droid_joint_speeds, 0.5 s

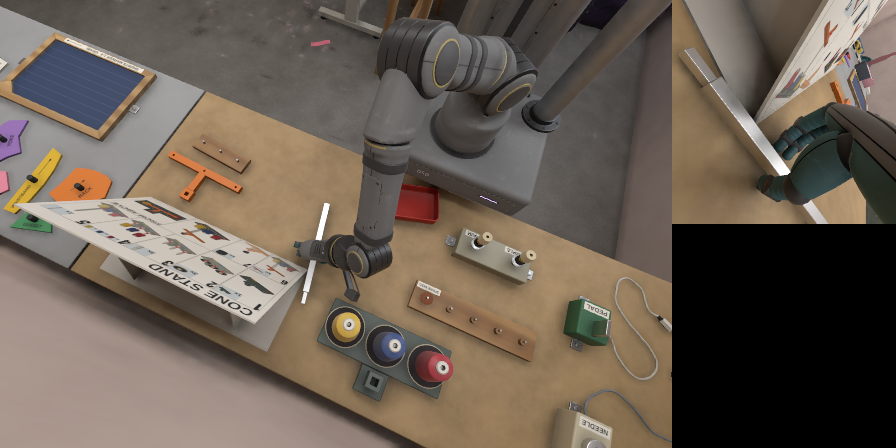R joints 41 52 33 105 95 -64 -59, 431 -197 13, -23 -5 -97, 19 -98 1, 27, tips 13 19 104, 18 58 105, 3 60 105. Torso joints 574. Base. Camera 620 -101 761, -35 -10 -93, -40 91 5

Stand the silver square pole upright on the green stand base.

[0.00, 0.00, 0.00, 0.00, 0.00, 0.00, 0.00, 0.81, 0.000, 0.013, 0.000, -0.001, -0.017, 0.000, 0.000, -0.017, 0.001, 0.000, 0.000, 0.000, 0.000]
